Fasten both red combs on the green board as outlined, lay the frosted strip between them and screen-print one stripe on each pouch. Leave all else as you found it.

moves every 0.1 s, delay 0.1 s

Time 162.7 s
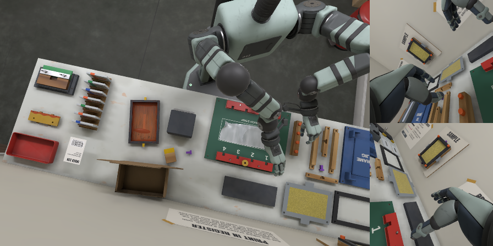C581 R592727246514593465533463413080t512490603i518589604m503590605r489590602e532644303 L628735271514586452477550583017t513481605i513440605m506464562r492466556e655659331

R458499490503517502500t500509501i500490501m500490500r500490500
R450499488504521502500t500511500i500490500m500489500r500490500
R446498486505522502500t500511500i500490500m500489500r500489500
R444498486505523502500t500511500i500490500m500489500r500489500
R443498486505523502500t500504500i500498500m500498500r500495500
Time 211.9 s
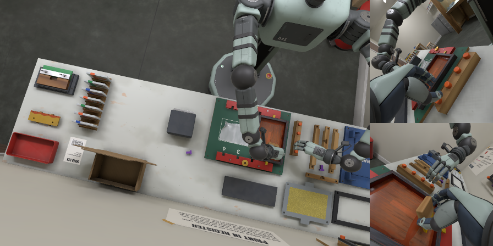C581 R601757261513597521595494468044t513511605i517567605m504567606r490557602e553690323 L633756264480597512587524456023t513479604i518443605m503443606r489443602e687682305

hold
R499500502r500498500
R499503502
R499504502501500500500
R500504502r500501500
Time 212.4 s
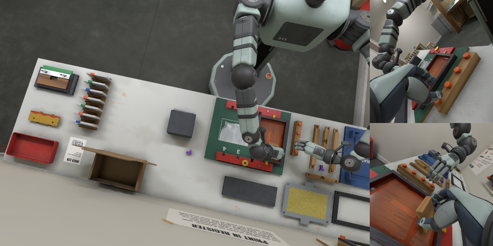C581 R600758261513597521595494468044t513511605i517567605m504567606r490558602e553691323 L633756264480597512587524456023t513479604i518443605m503443606r489443602e687682305

R500503502
R499503503
R499503503
R499502503t502536489i500479495m500485496r500499500
R500502505501500499500t503539487i499477495m500484496r500498500
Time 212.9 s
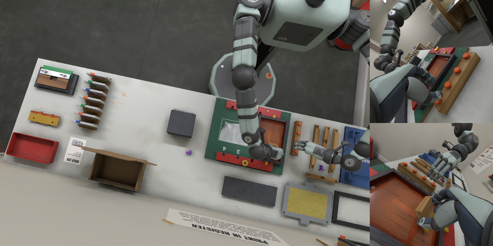C581 R601759261513597521595495468044t514511605i517568605m504567606r490558602e554693323 L633756264480597512587523456023t513479604i518443605m503443606r489443602e687682305

R500502507t503543484i499474493m500483495
R500502509502500499500
R501502512503500499500
R502502515504500499500r501497500
R502502517505500499500
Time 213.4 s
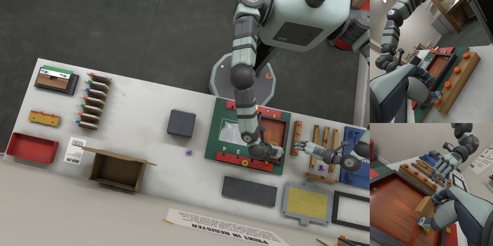C581 R601760263514596523595493468043t514511605i517567605m504567605r489558601e552691323 L633756264480597512587524456023t513479604i518443605m503443606r489443602e687682305

R502502518505500499500
R502502519506500498500
R502502519506500498500
R503503520506500499500
R503503520506500499500
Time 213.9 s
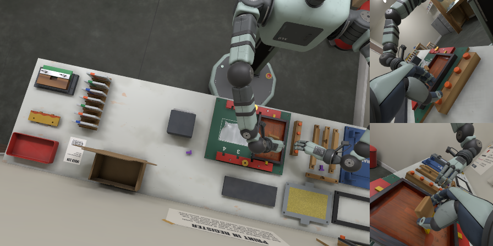C581 R603759271517594529594493468043t514511605i517567605m504567605r489558601e549687324 L633756264480597512587524456023t513479604i518443605m503443606r489443602e687682305

R503502519506500498500
R503502519506500498500
R502503519506500499500
R502503519506500499500
R503503520506500498500
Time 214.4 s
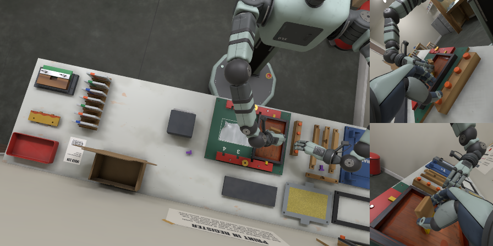C581 R604759279519591536594493467043t514511605i517567605m504567605r489558601e546683325 L633756264480597512587524456023t513479604i518443605m503443606r489443602e687682305

R503503520506500498500
R502503518505500499500
R502503516505500499500
R502503514505499499500t501543483i500475493
R501503512
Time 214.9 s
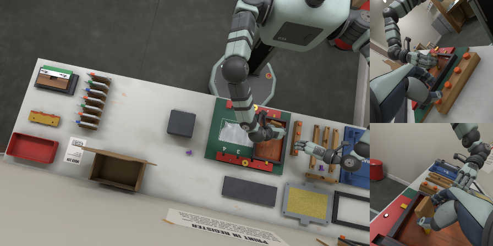C581 R606759286522588542594493466043t514511605i517567605m504567605r489558600e543681326 L633756264480597512587524456023t513479604i518443605m503443606r489443602e687682305

R500503509503500500500
R500503507
hold
hold
hold
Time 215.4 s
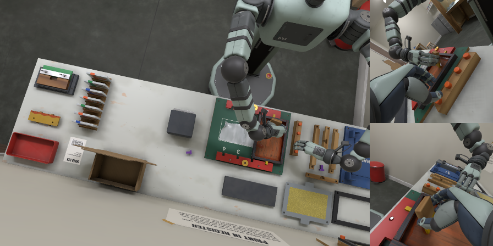C581 R606759289522587544594493466043t513511604i517567605m504567605r489558601e542681326 L633756264480597512587523456023t513479604i518443605m503443606r489443602e687682305

R500493504 L488502504
R499483505 L476505508
R493477505498500500500t503540486i501477494r500501501 L470507510
R486476508495500502500t503532491i501481496m500486496r499505501 L470508510
R477482513491500504500t503531492i500482496 L478511508
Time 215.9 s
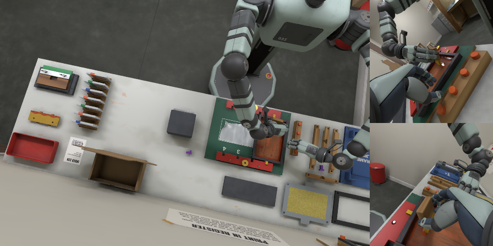C581 R606753290522587543594493466043t511511604i517567605m504567605r490556601e541676328 L625758266480597512587523456023t513479604i518443605m503443606r489443602e683683304

R470489517487500505500t504533491i499481496m500485496 L489514505
R466493519485499506500r500498499 L496513502500500500500
R465494519484499506500t504538488i500479495m500484496r501495499 L499511502
R465494519484500506500t505541485i500476494m500483495 L500506501
R467494519485500506500t505543484i500475494r500499500
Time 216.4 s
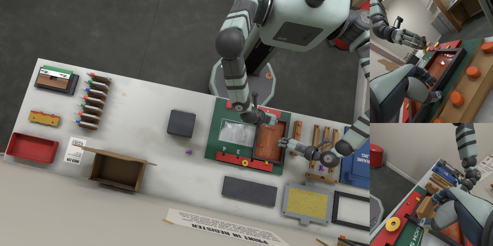C581 R590747297513597521595494468044t512511604i517567605m504567605r489558601e534657339 L619765268480597512587523456023t513479604i518443605m503443606r489443602e679687302

R472495517488499506500r500504501
R477496513490499505500
R484497509493500503500t505540486i499477494 L500500501
R490498506496500502500t504532491i499481496m500486496r500499500
R495499503498500501500t504531492i499482497r500498499
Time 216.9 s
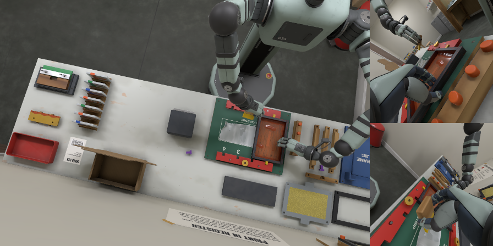C581 R575745304504600499595496470043t512511604i518567605m504567605r490559602e528646351 L619766268480597512587523456023t513479604i518443605m503443606r489443602e679688302

hold
Rt502532492m500487497
hold
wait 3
L501499501
Lt500500501
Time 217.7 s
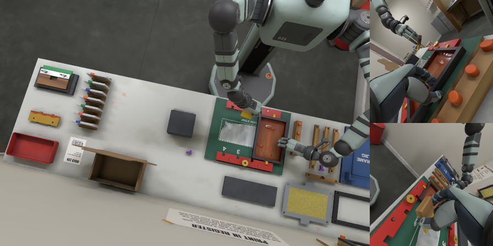C581 R574745304503600498595496470044t514511605i517567605m504567605r490558601e528645352 L619766268480597512587523456023t513478604i518443605m503443606r489443602e679688302

R501499500 L501499501
hold
R500500501
Lt500497500i500502500m500503500r500502500
Lt500493500i500505500m500506500r500505500
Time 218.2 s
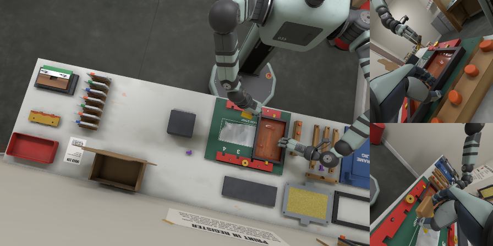C581 R574745304503600498595496470044t514511605i517567605m504567605r490558601e528646352 L619766268480597512587523456022t513478605i518443605m503443606r489443602e679688302

Li500505500
Rt500532492i500482496 Lt500493500i500505500m500506500r500505500
Lt500498499i500505500m500506500r500505500
Lt500499499i500506500m500506500r500505500
Li500501500m500506500r500505500
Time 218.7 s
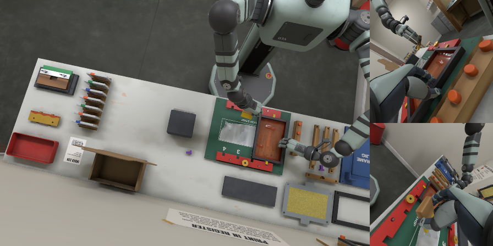C581 R574745304503600498595496470044t512510605i517567605m504567605r490558601e528646352 L619766268480597512587523456010t513473606i518449606m503451606r489449602e679688302

Lt500491498i500504499m500502499r500506500
Lt502480493i500509496m500503497r500505500
Lt503471488i499515494m500506496
Lt503470486i499516493m501508496
Rt503532492 Li499517493m501508496r501505498
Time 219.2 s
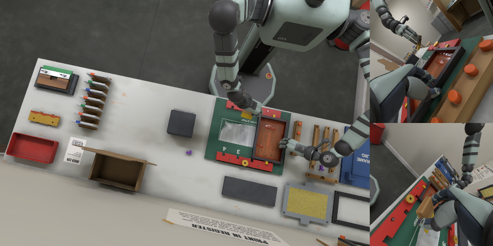C581 R574745304503600498595496470044t512510605i517567605m504567605r490558601e528646352 L619766268480597512587523456006t513471605i518450606m503454605r489456603e679688302

Lr501506497
Lt502472487
Lr501505498
hold
L500499501
L500497501
Rt504532492 L500494501
L500491501
L500489501
